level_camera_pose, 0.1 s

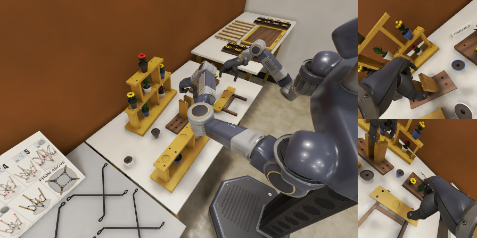R 285 653 922, 0 100 0, -89 0 46, 52, tips 15 1 124, 15 92 126, 6 43 74, -10 40 66, -22 39 59. L 39 674 797, 0 100 0, 80 0 -60, 50, tips 16 -2 125, 15 -90 125, 7 -44 74, -10 -40 66, -22 -39 59. Base. Camera 846, -2 74 67, 100 2 0
R571663480500600500411500546052t500500500i500500500m500500500r500500500l500500500 L510668449500600500580500440050t500500500i500500500m500500500r500500500l500500500 B500500500

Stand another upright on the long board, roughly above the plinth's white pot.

Ri500501500m500501499 L510674449500600500580500440045t500496500i500505500
